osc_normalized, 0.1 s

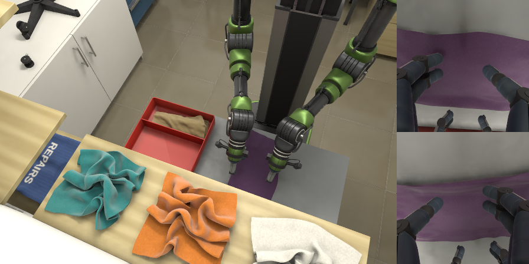R 511 -73 54, 0 8 -100, -100 0 0, 53, tips 0 -36 146, 12 34 147, -12 35 147. L 492 59 54, -1 -8 -100, 100 1 -1, 54, tips 0 36 146, 12 -35 147, -12 -35 146. Base. Camera 968 38 1183, -42 -24 -88, -38 92 -8

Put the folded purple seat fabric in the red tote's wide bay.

[-0.004, 0.000, 0.000, 0.000, 0.000, 0.000, 0.15, 0.000, 0.000, 0.000, 0.000, 0.000, 0.000, 0.000, 0.000, 0.000, 0.005, -0.003, -0.001, -0.003, -0.005, 0.000, 0.15, 0.000, 0.000, 0.000, 0.000, 0.000, 0.000, 0.000, 0.000, 0.000, 0.000, 0.000, 0.000]
